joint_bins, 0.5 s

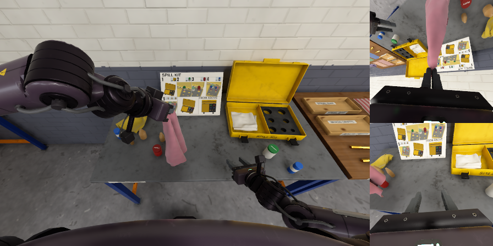R joints 21 79 -89 130 38 -32 57, 389 -222 198, 78 19 -60, 19 -98 -6, 50. L joints 100 53 -80 136 -67 -14 139, 450 50 464, 55 -43 -72, 57 82 -6, 3. Torso joints 942. Base. Head 0 52. Camera 130 0 797, 62 0 -78, 0 -100 0

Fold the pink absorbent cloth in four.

128 128 128 128 128 128 128 117 117 143 128 109 159 171 47 12 128 128 128 128 128 128
